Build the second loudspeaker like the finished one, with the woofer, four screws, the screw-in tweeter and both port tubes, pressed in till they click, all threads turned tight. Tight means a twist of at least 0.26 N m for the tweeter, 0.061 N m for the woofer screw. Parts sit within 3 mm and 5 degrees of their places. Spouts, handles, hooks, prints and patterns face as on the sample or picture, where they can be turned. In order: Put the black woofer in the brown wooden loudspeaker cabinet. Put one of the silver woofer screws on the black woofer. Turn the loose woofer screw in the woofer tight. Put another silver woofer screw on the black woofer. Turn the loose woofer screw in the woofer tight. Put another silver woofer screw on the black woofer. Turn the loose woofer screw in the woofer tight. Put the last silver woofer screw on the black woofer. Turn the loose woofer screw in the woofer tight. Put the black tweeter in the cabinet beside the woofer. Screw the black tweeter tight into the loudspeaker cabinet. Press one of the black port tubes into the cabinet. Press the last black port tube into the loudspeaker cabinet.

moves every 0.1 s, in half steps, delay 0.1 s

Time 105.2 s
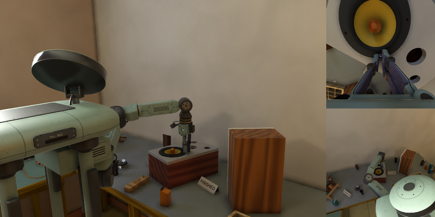C511 R525628606500600500542500591007e437578594

hold
hold
hold
R498500500500548500500
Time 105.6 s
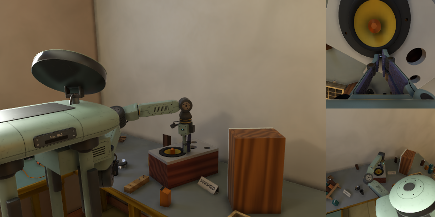C511 R525628606500600500542500591006e437578594

R496500497500594500500
R494500497500610500500
R494500497500612500500e498530512
R494500499500612500500
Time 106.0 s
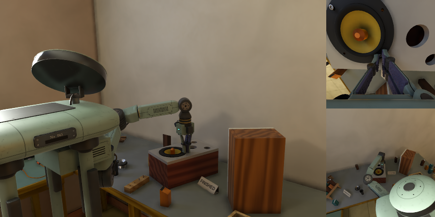C511 R525628605500600500590500544006e436582596

R494500501500610500500
R494500501500610500500
R493500503500612500500
R495500505500610500500
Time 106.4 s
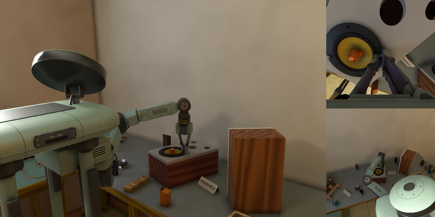C511 R523628605500600500593500463006e436588598

R495500505500610500500e496496499
R497500506500612500500
R497500508500614500500e498504502
R499500508500614500500e498494498
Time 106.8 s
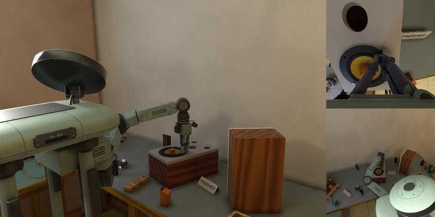C511 R522628606500600499535500406006e435589598

R499500508502612500500e500494498
R501500508502610500500e502508502
R503500507500612500500e500494498
R503500507500614500500
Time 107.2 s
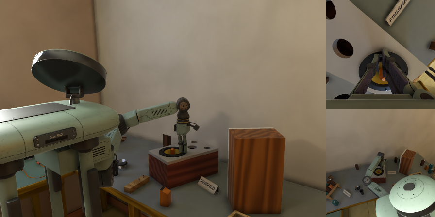C511 R523629608500600500452500412006e436590598

R505500505500610500500
R505500505500612500500e504496499
R506500503500612500500e501488496
R506500503500610500500
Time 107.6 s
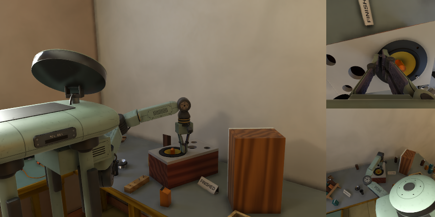C511 R524629608500600500403500478006e437589598

R506500501500610500500
R506500499500610498500e500494498
R504500499500614498500
R505500497502612500500
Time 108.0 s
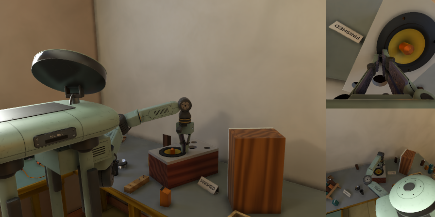C511 R525629608500600500418500557006e438590598

R503500496502604500500
R502500498500564500500
R500500500500524500500
hold
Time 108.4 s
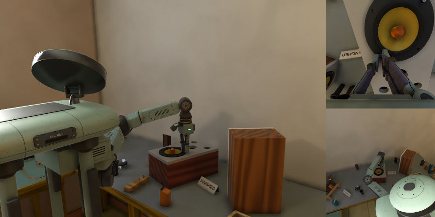C511 R526628607500600500465500594007e439592599

R500500502500500500500
hold
R500500502500500500510
R500500502500500500509
hold
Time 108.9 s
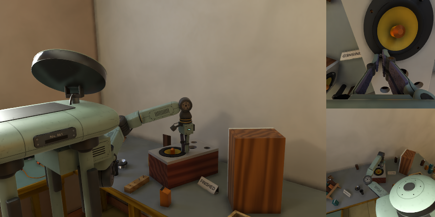C511 R526628608500600500466500594010e439592599

hold
R500500498
hold
hold
hold
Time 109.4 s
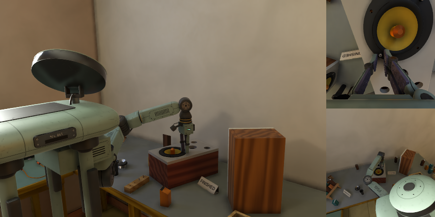C511 R526628608500600500466500594016e439592599

R500484500500498500500
R494468499500492498504
R473458493505474493500
R447456489510456488500e424468493
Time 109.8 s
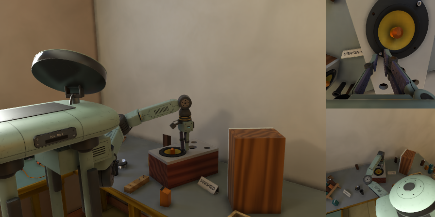C511 R524624607501600501461500592017e439590598

R427470486513442482500e394474490
R416490482514432478500e379482483
R418500482510428477500
R422500483506428477500
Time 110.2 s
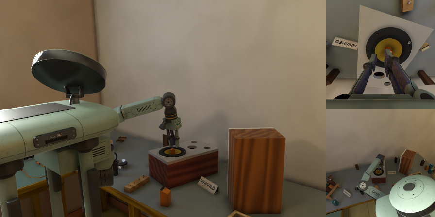C511 R508619604512598515424500565020e418585596

R424500483504426478500
R424500483500426478500
R426500483495426479500
R428502484491426482500
